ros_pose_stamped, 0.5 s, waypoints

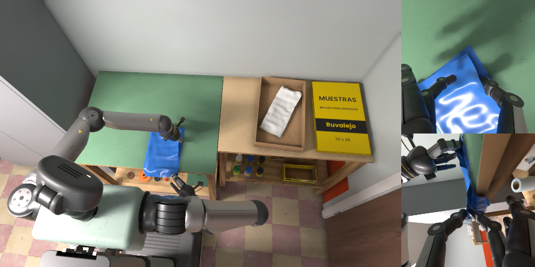R 322 -141 820, 70 71 -6, -8 0 -100, 0, tips 0 -9 146, 23 77 145, 0 4 148, -23 78 145. L 550 -122 830, 33 1 -94, -61 -76 -22, 45, tips 0 32 145, 23 -102 130, 0 -30 146, -23 -103 129. Base. Camera -48 -402 2150, 42 10 -90, 10 -99 -6
right_pose: {position: {x: 0.3217, y: -0.1410, z: 0.8201}, orientation: {x: -0.665, y: 0.297, z: -0.243, w: 0.641}}
right_gripper: {position: 0.0000}
right_thumb: {thumb_x: 0.0000, thumb_y: -0.0094, thumb_z: 0.1457}
right_index: {index_x: 0.0230, index_y: 0.0772, index_z: 0.1452}
right_middle: {middle_x: 0.0000, middle_y: 0.0044, middle_z: 0.1480}
right_ring: {ring_x: -0.0230, ring_y: 0.0777, ring_z: 0.1452}
left_pose: {position: {x: 0.5497, y: -0.1222, z: 0.8304}, orientation: {x: -0.926, y: 0.339, z: -0.156, w: 0.061}}
left_gripper: {position: 0.0447}
left_thumb: {thumb_x: 0.0000, thumb_y: 0.0321, thumb_z: 0.1448}
left_index: {index_x: 0.0230, index_y: -0.1018, index_z: 0.1299}
left_middle: {middle_x: 0.0000, middle_y: -0.0303, middle_z: 0.1462}
left_ring: {ring_x: -0.0230, ring_y: -0.1029, ring_z: 0.1289}
base: {forward: 0.0000, left: 0.0000, turn_left: 0.000}

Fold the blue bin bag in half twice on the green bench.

right_pose: {position: {x: 0.3216, y: -0.1407, z: 0.8200}, orientation: {x: -0.665, y: 0.297, z: -0.242, w: 0.641}}
right_thumb: {thumb_x: 0.0000, thumb_y: 0.0003, thumb_z: 0.1416}
right_index: {index_x: 0.0230, index_y: 0.0773, index_z: 0.1452}
right_middle: {middle_x: 0.0000, middle_y: -0.0092, middle_z: 0.1408}
right_ring: {ring_x: -0.0230, ring_y: 0.0773, ring_z: 0.1454}
left_pose: {position: {x: 0.5771, y: -0.1240, z: 0.8309}, orientation: {x: -0.925, y: 0.339, z: -0.158, w: 0.061}}
left_gripper: {position: 0.0444}
left_thumb: {thumb_x: 0.0000, thumb_y: 0.0317, thumb_z: 0.1448}
left_index: {index_x: 0.0230, index_y: -0.1034, index_z: 0.1293}
left_middle: {middle_x: 0.0000, middle_y: -0.0304, middle_z: 0.1462}
left_ring: {ring_x: -0.0230, ring_y: -0.1031, ring_z: 0.1292}
base: {forward: 0.0001, left: 0.0000, turn_left: 0.000}
